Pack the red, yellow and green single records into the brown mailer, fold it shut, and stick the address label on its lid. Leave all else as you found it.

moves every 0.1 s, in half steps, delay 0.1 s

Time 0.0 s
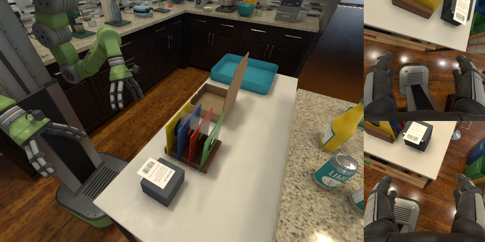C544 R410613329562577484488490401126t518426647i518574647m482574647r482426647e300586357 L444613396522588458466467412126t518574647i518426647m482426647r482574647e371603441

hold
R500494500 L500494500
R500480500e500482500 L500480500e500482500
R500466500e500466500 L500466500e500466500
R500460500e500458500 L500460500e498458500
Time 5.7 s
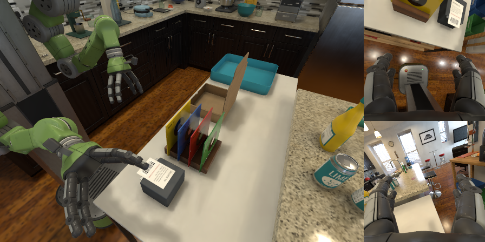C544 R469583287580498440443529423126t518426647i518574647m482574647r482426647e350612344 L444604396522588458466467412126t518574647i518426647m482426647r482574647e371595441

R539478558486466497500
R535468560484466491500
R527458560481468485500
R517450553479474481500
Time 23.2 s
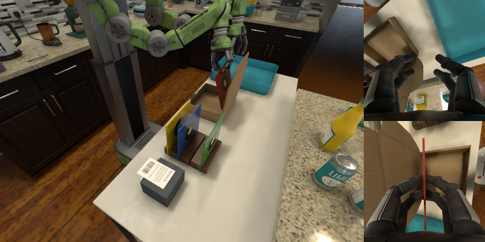C544 R550600443515590460419534547000t518493646i518507646m482507646r482493646e471573455 L576595488513597479586500551044t518530646i518470646m482470646r482530646e501569520

R509562490506498496500
R506550492
R502532496
R500516498502500498500t500511495i500482491m500482491r500517491
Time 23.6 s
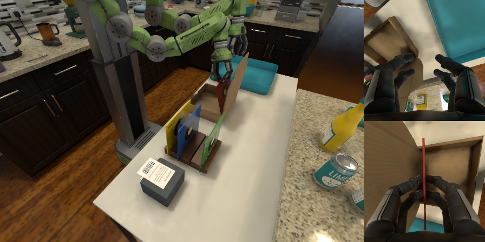C544 R552612441516591463419534548000t518493646i518508646m482507646r482493646e469578453 L576595488513597479586500551044t518530646i518470646m482470646r482530646e501569520

R496506500504498496500t500504498i500494497m500493497r500506497
R494502500506496496500t500499500i500501500m500501500r500499500
R488504501506496496500t500499500i500501500r500499500
R480508507508498494500r500501500
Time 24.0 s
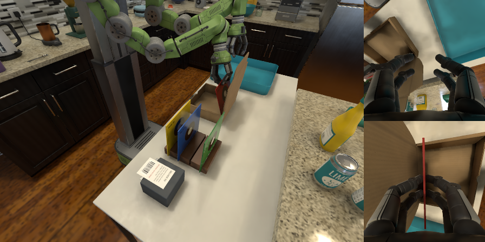C544 R552614441519592466419534547001t518492646i518509646m482509647r482491647e468579452 L576595488513597479586500551044t518530646i518470646m482470646r482530646e501569520

R471514512508498494500r500500499
R465522516508496496500t500498500i500502500m500501500r500498500
R459530520508496498500t500491500i500509500m500509500r500490500
R457536522510498499500t500495500i500504500m500504499r500496500
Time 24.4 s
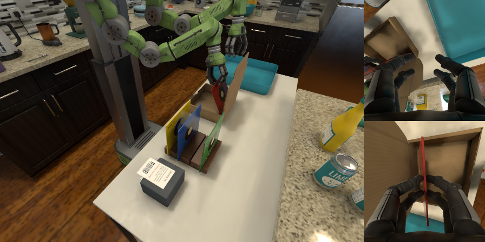C544 R546618444522593472419534547004t518490646i518510646m482511647r482490646e461584451 L576595488513597479586500551044t518530646i518470646m482470646r482530646e501569520

R459544520510498501500t500493500i500507500m500507499r500493500
R463550518512496503500t500497500i500503500m500502500r500497500
R467554516514496505500t500492500i500508500m500507500r500492500
R473554513514498505500t500497500i500503500m500503500r500497500
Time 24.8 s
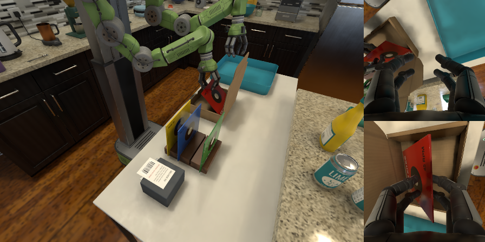C544 R538628449522595480417529548019t518482646i518517646m482517646r482483647e453590451 L576595488513597479586500551044t518530646i518470646m482470646r482530646e501569520

R479550509512498503500t500493500i500507500m500507500r500492500
R482544505512498503500t500493500i500508500m500508500r500492500
R484532505508498504500i500507500
R486518505504500504500m500504500
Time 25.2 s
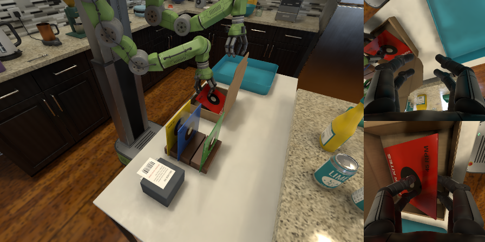C544 R534638451519597488416522549036t518474646i518526646m482526647r482475647e448593449 L576595488513597479586500551044t518530646i518470646m482470646r482530646e501569520

R488502507
R488494507502500500500
R486486507
R486482505
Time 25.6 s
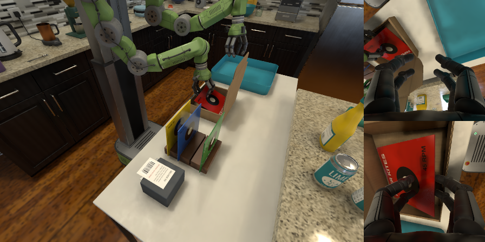C544 R532639453518598490416521549040t518472646i518528646m482528647r482472647e446594449 L576595488513597479586500551044t518530646i518470646m482470646r482530646e501569520

R490486503
hold
hold
hold
hold
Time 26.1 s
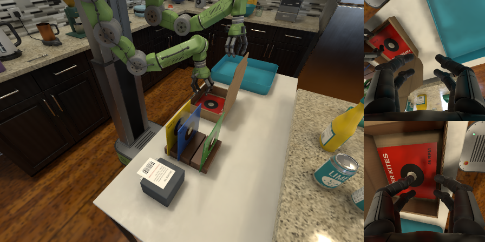C544 R531637453518598490415520549040t518472646i518528646m482528647r482472647e445594449 L576595488513597479586500551044t518530646i518470646m482470646r482530646e501569520

hold
R496500498
hold
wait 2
R492480500
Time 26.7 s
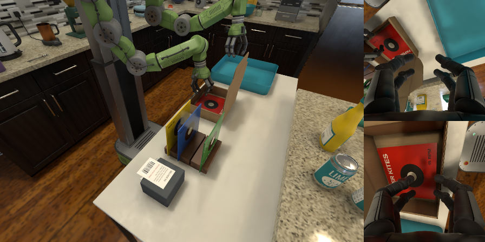C544 R531637453518598490415520549040t518472646i518528646m482528647r482472647e445594449 L576595488513597479586500551044t518530646i518470646m482470646r482530646e501569520

R484460501t500502500i500498500m500498500r500502500
R472434492i500496499m500495499r500505499
R461416478498500504500t500507498i500489497m500489497r500512497
R456412456496500506500t500504500i500496500m500496500r500504500
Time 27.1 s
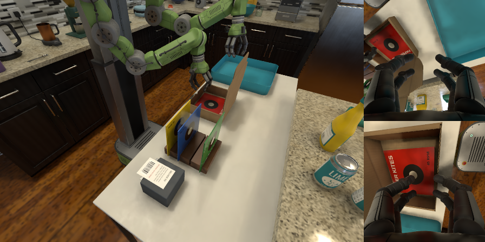C544 R527627452518598490415521549036t518474646i518526646m482525646r482475646e444593449 L576595488513597479586500551044t518530646i518470646m482470646r482530646e501569520

R457422438496502508500t500503500i500497500m500497500r500503500
R460436420495502512500t500507499i500491498m500491498r500509498
R463446410495500512500t500502501i500498501m500498501r500503501
R463452404495500512500t500503501i500498501m500498501r500502501
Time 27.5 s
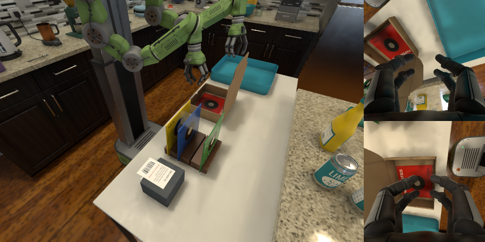C544 R518611438512598487415517549021t518481645i518518645m482517645r482483645e443588446 L576595488513597479586500551044t518530646i518470646m482470646r482530646e501569520

R463458402493502512500t500502501i500500502m500499502r500500502
R463462400493502514500t500501500i500499500m500499500r500501500
R465466400493500514500t500506498i500491497m500491497r500510497
R466468398493500512500t500502500i500499500m500499500r500501500
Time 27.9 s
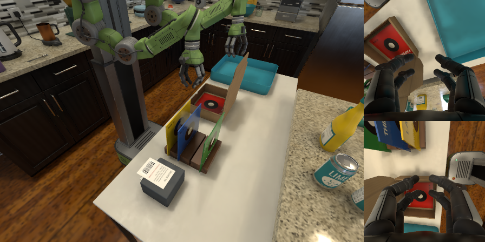C544 R511603417504599484414511549019t518482646i518517646m482516646r482484646e440576440 L576595488513597479586500551044t518530646i518470646m482470646r482530646e501569520

R468472398493502512500t500504499i500495499m500495499r500505499
R468476396491502512500t500508497i500489496m500489496r500510496
R468482396491502514500t500499501i500502501m500502501r500497501
R466490396491500514500
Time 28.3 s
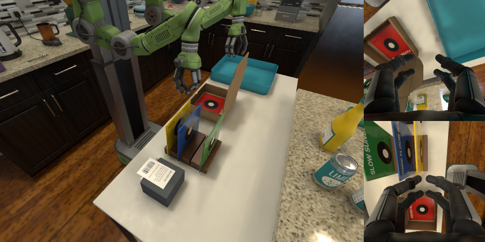C544 R504598395495598479413506549003t518490644i518508643m482508644r482493644e441568435 L576595488513597479586500551044t518530646i518470646m482470646r482530646e501569520

R467496400493500514500
R474500422493502510500
R483500449494502506500
R491498475496500504500
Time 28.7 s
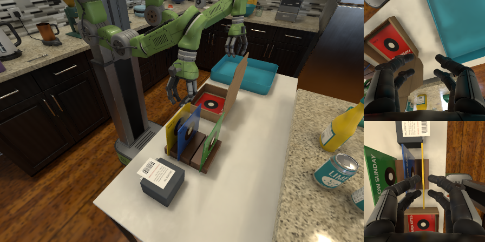C544 R498597376487596476414500550015t518485647i518515646m482515646r482485646e444564428 L576595488513597479586500551044t518530646i518470646m482470646r482530646e501569520

R494498494
R498498502
hold
hold
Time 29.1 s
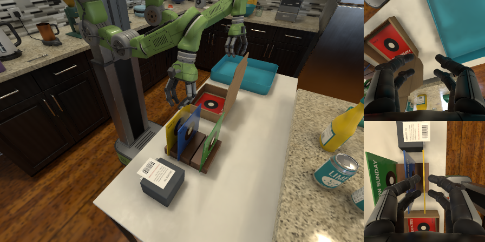C544 R498597374485596475413500550015t518485647i518516646m482515646r482485646e444564427 L576595488513597479586500551044t518530646i518470646m482470646r482530646e501569520

hold
hold
R500500502
Re492474506
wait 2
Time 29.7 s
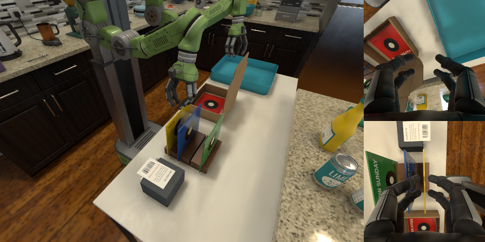C544 R498597375485596475413500550015t518485647i518516646m482515646r482485646e445564427 L576595488513597479586500551044t518530646i518470646m482470646r482530646e501569520

R496506500
R496518500
R496532500e496516502
R498540500e492520504
R498542502
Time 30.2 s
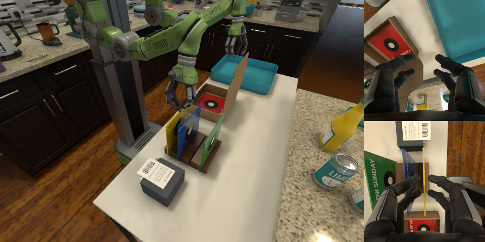C544 R498601374485596475413500550015t518485647i518516646m482515646r482485646e444567427 L576595488513597479586500551044t518530646i518470646m482470646r482530646e501569520

R498538502
R498526502
R498518502
hold
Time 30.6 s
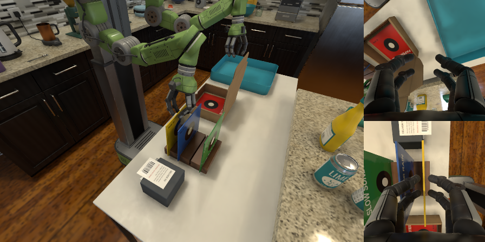C544 R498609375485596475413500550015t518485647i518516646m482515646r482485646e443571428 L576595488513597479586500551044t518530646i518470646m482470646r482530646e501569520

hold
R498498500
Rt500505500i500496500m500496500r500504500
hold
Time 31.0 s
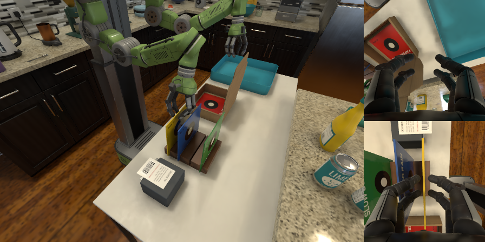C544 R498610374485596475413500550015t518485647i518516646m482515646r482485646e443572428 L576595488513597479586500551044t518530646i518470646m482470646r482530646e501569520

Rt500505500i500496500m500495500r500505500
Rt500505500i500496500m500495500r500505500
Rt500505500i500496500m500495500r500505500
Rt500505500i500496500m500495500r500505500
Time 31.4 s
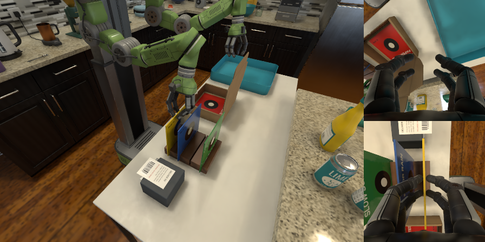C544 R498610374485596475413500550003t518491647i518511646m482510647r482490647e443572428 L576595488513597479586500551044t518530646i518470646m482470646r482530646e501569520

Rt500500499i500495500m500500499r500505500
Rt500505498i500494498m500493497r500506498
Rt500511494i500486493m500484492r500514492
Rt500518491i500478487m500476487r500522486
Ri500477487m500475487r500523487
hold
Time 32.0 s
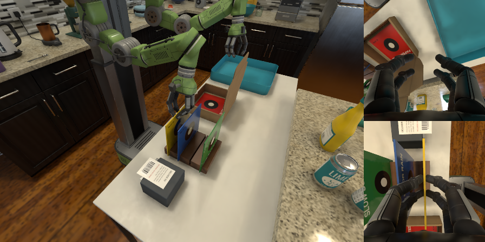C544 R498610374485596475413500550000t518494646i518508646m482508646r482493646e443572428 L576595488513597479586500551044t518530646i518470646m482470646r482530646e501569520

Rm500476487
R498492502
R498478502
R500458506
R505436514
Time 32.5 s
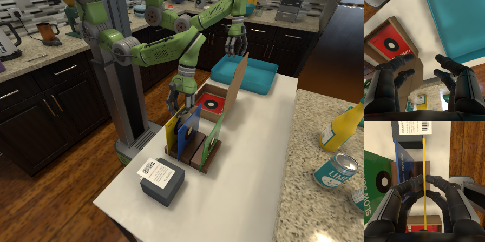C544 R498608375485596475413500550000t518494646i518508646m482508646r482494646e443571428 L576595488513597479586500551044t518530646i518470646m482470646r482530646e501569520

R516428533498500498500e510444509 Le502502498
R531432558
R542448578498500496500
R549466589498500496500
